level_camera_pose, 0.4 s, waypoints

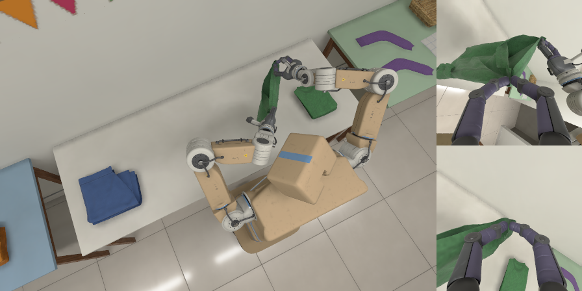R 249 1004 744, -40 58 71, 61 -41 68, 0, tips 0 -10 144, 0 7 144. L 205 1003 491, 27 58 77, 27 -81 51, 0, tips 0 9 144, 0 -6 143. Base. Camera 1512, -2 94 33, 100 2 0
R562751436460558571561459568000t500500500i500500500 L551751373527558577527419551000t500500500i500500500 B500500500

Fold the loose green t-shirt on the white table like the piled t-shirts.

Rt500520489i500472483 L551751373528558577528419551000t500481490i500526484
